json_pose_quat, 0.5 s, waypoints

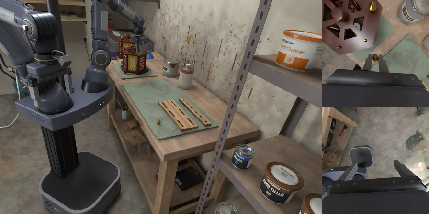R 329 -330 1187, 0 0 -100, 0 -100 0, 110. L 96 580 1093, 0 17 -98, 100 5 1, 18. Base. Camera 897 -730 1546, -35 79 -51, 89 45 10
{"right": {"position": [0.329, -0.330, 1.187], "rotation": [0.000, -1.000, 0.001, 0.001], "gripper": 0.110}, "left": {"position": [0.096, 0.580, 1.093], "rotation": [0.061, -0.687, -0.721, -0.062], "gripper": 0.018}, "base": [0.000, 0.000, 0.000]}

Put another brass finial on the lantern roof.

{"left": {"position": [-0.015, 0.594, 1.111], "rotation": [0.068, -0.632, -0.770, -0.056], "gripper": 0.000}}
